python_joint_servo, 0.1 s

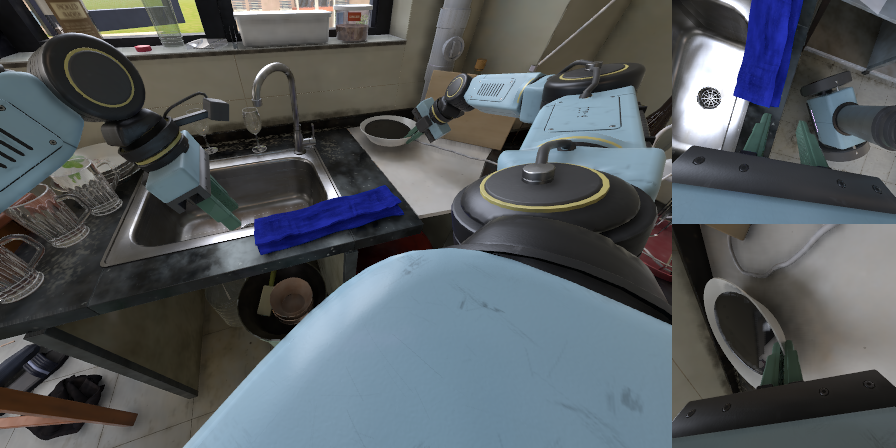R joints 67 100 -86 60 128 -45 -132, 319 -805 752, 59 -14 -79, -77 17 -61, 3. L joints 87 -11 -73 70 95 -91 -40, 378 -188 844, -18 -28 -94, -86 51 1, 36. Torso joints 73. Camera 70 -66 1107, 42 -56 -72, -80 -60 0
right.servo_j([1.171, 1.742, -1.505, 1.042, 2.227, -0.777, -2.299])
right.gripper.move(0.003)
left.servo_j([1.525, -0.192, -1.276, 1.213, 1.652, -1.583, -0.699])
left.gripper.move(0.036)
torso.move(0.073)

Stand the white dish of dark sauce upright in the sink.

right.servo_j([1.175, 1.846, -1.495, 1.207, 2.223, -0.753, -2.290])
right.gripper.move(0.000)
left.servo_j([1.524, -0.190, -1.276, 1.218, 1.652, -1.582, -0.697])
